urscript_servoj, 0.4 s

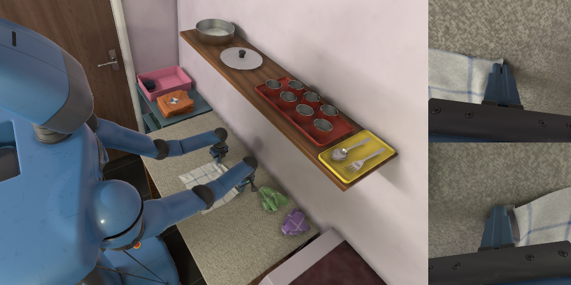R joints -13 48 36 1 -86 -77, 662 -76 13, -4 0 -100, -100 -1 4, 0. L joints -7 39 54 0 -91 -83, 658 145 14, 3 0 -100, 100 1 3, 2. Torso joints 655. Base. Camera 106 -534 1147, 40 53 -75, 84 -53 7
servoj([-0.2317, 0.8397, 0.6324, 0.0107, -1.5087, -1.3468]) # right
rq_move(255) # right
servoj([-0.1244, 0.6776, 0.9368, -0.0063, -1.5819, -1.4413]) # left
rq_move(250) # left
set_torso([0.655])
set_base([0.000, 0.000, 0.0000])

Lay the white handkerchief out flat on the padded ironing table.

servoj([-0.2342, 0.8082, 0.7408, 0.0015, -1.5709, -1.3433]) # right
rq_move(214) # right
servoj([-0.1239, 0.6788, 0.9313, -0.0062, -1.5794, -1.4414]) # left
set_base([0.000, 0.000, -0.0002])
